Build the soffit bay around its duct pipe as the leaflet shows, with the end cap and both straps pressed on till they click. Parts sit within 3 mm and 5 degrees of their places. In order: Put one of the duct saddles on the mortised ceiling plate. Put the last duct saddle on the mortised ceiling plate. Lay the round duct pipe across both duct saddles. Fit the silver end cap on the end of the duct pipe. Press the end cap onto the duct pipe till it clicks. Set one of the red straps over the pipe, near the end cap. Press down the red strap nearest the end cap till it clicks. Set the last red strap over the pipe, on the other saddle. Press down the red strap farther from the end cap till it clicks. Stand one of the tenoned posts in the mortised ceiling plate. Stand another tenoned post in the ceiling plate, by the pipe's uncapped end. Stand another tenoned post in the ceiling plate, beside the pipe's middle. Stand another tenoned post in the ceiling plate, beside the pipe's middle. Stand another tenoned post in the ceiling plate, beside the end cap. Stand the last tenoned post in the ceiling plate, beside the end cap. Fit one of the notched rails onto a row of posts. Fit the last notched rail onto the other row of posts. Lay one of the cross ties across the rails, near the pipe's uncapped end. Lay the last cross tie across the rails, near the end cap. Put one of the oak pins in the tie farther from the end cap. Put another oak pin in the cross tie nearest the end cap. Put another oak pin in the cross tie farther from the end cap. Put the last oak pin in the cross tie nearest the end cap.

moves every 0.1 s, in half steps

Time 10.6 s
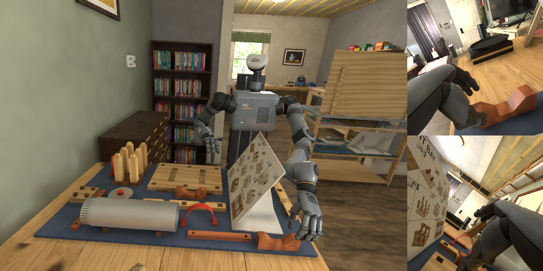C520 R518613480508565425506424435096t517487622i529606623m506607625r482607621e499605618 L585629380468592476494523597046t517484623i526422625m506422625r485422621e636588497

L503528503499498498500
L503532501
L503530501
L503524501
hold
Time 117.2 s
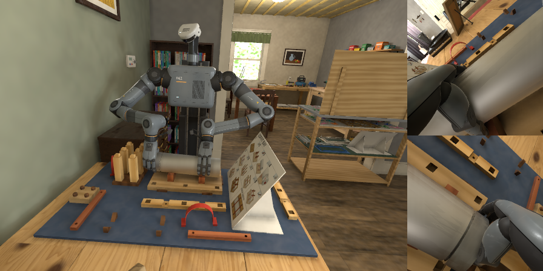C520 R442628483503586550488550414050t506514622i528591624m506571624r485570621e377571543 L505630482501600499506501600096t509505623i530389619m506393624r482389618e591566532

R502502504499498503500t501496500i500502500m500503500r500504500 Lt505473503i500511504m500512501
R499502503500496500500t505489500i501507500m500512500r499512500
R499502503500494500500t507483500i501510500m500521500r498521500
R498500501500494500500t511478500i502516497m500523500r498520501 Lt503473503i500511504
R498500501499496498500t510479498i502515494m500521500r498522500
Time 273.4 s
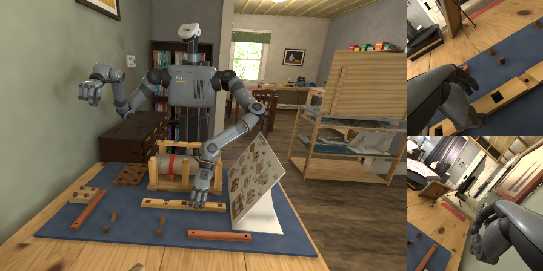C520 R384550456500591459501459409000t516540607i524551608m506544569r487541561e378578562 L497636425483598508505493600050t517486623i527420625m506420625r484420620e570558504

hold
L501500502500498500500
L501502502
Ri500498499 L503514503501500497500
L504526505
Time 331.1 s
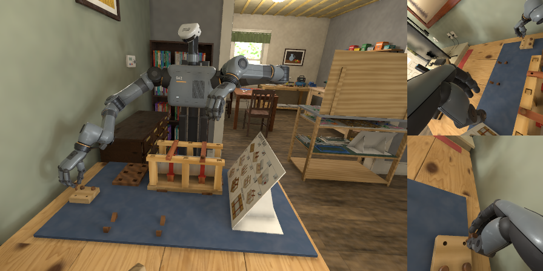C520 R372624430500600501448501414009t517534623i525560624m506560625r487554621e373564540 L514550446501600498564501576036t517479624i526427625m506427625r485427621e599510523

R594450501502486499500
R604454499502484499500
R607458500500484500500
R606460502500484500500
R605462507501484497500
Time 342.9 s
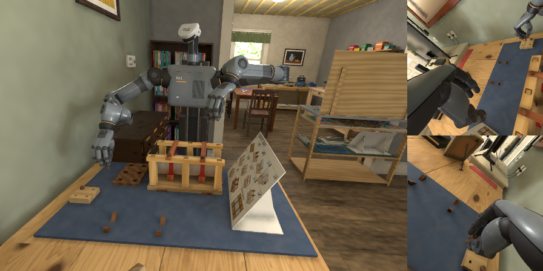C520 R403604442501600500495500400008t517532623i524556625m506559625r487550621e367561550 L515550446501600498564501576036t517479624i526427625m506427625r485427621e599510523

R581424515501486497500i499490496m500492496
R584434523499478498500
R588444532500470500500
R591452539500464500500
R592462547499456498500
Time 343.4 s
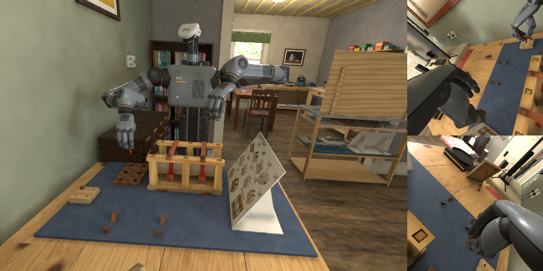C520 R426588450502600499521499402008t516532623i524555625m506558625r487550621e366557545 L515550446501600498564501576036t517479624i526427625m506427625r485427621e599510523

R592470552501450497500
R590478557502444499500
R589486560500442500500
R587490560499442498500
R584492559499442498500
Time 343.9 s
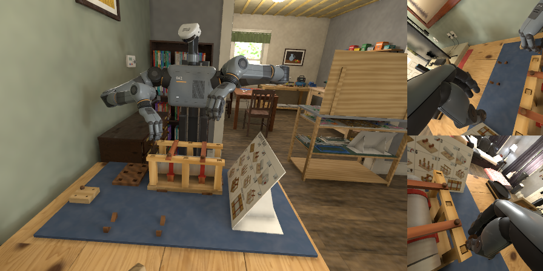C520 R450583465502600500566499425008t516532623i524555625m506558625r487550621e367556542 L515550446501600498564501576036t517479624i526427625m506427625r485427621e599510523

R583494560499442498500
R583496560500442500500
R582494558500442500500
R584492559502440499500
R583494560502440499500
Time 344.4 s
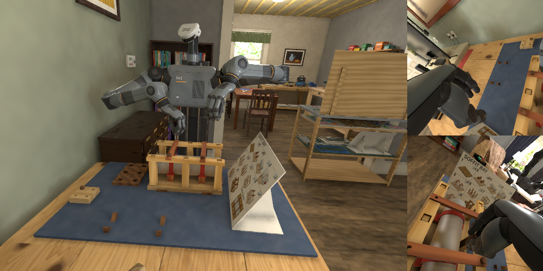C520 R473581482501600501596499471008t516532623i524555625m506558625r487550621e373557531 L515550446501600498564501576036t517479624i526427625m506427625r485427621e599510523

R582494558499442498500
R584494559499442498500
R583494560500442500500
R582500558500444500500
R579510557499446498500
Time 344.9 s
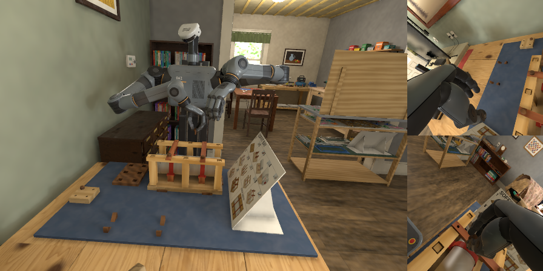C520 R495581498501600501597499524008t516532623i524555625m506558625r487550621e388558516 L515550446501600498564501576036t517479624i526427625m506427625r485427621e599510523

R567528549502454499500
R554542540502464499500i499492497m500492496
R532546523499478498500
R514540512499490498500
R503524503
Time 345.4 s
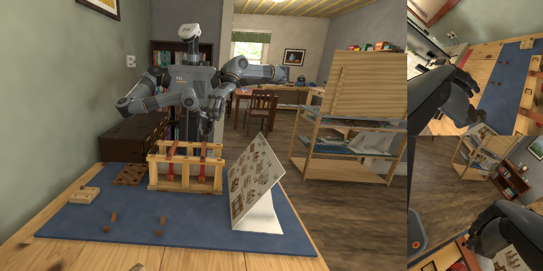C520 R505591505501600501588499547008t516532623i524556625m506558625r487550621e400561511 L515550446501600498564501576036t517479624i526427625m506427625r485427621e599510523

R500508500
hold
hold
R501504502499500498500
R501510502497500497500
R500514500
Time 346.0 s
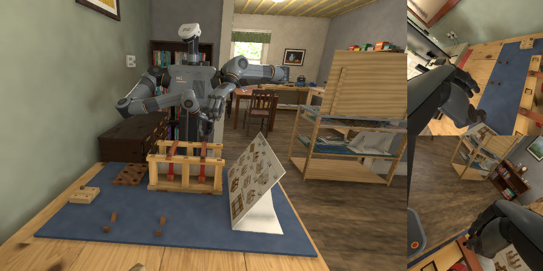C520 R505592505502600500589498547008t516532623i524556625m506558625r487550621e400562512 L515550446501600498564501576036t517479624i526427625m506427625r485427621e599510523

R500516500499500498500
R500518500
R500518500
R499516498
R499516498
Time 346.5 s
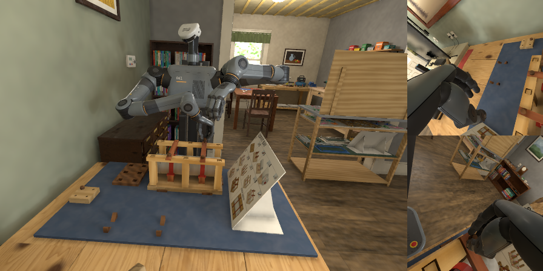C520 R505597505503600500588498547008t516532623i524556625m506558625r487550621e399564513 L515550446501600498564501576036t517479624i526427625m506427625r485427621e599510523

R499516498
R500516500
R500510500
hold
hold
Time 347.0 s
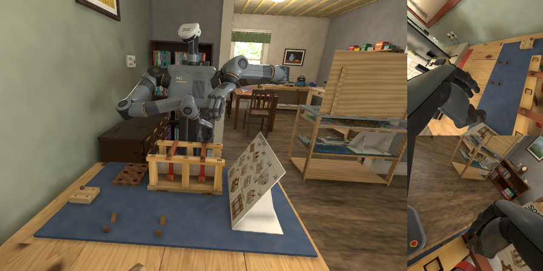C520 R505600505503600500588498547008t516532623i524556625m506558625r487550621e399565514 L515550446501600498564501576036t517479624i526427625m506427625r485427621e599510523

Rt502515496i499493498
Rt501506499i500497499m500497499
Rt500499500i500500499m500501500
Rt500499500i500501500r500501500
Rt500499500i500502500m500502500r500503500
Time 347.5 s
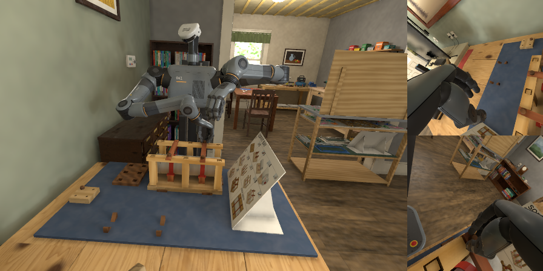C520 R505600505503600500588498547012t516530624i524557625m506560625r487551621e399565514 L515550446501600498564501576036t517479624i526427625m506427625r485427621e599510523

Rt500498500i500502500m500502500r500504500
Rt500496500i500505500m500505500r499506500
Rt500491499i501512499m500510499r499513500
Rt500493500i501512500r499511500
Rt500497500r499509500
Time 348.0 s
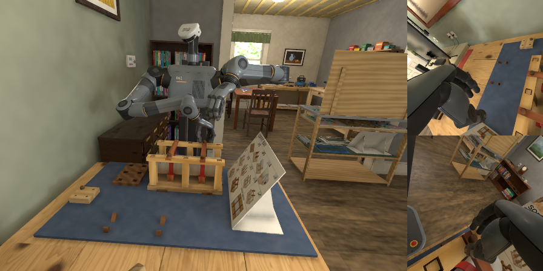C520 R505600505503600500588498547031t516522624i526570625m506570624r486565621e399565514 L515550446501600498564501576036t517479624i526427625m506427625r485427621e599510523

Rr499508500
hold
hold
R500486500
R500468500
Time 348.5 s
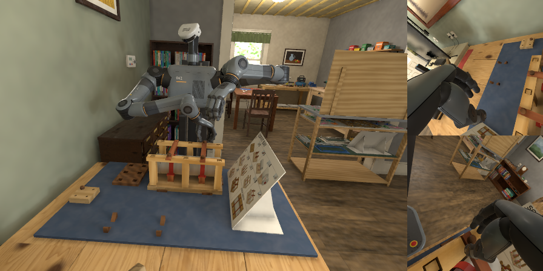C520 R505598505503600500588497547032t516523624i526571625m506571624r485571621e399565514 L515550446501600498564501576036t517479624i526427625m506427625r485427621e599510523

R498440501
R498416501
R497400499
R495394493500504500500
R478410475500520500500
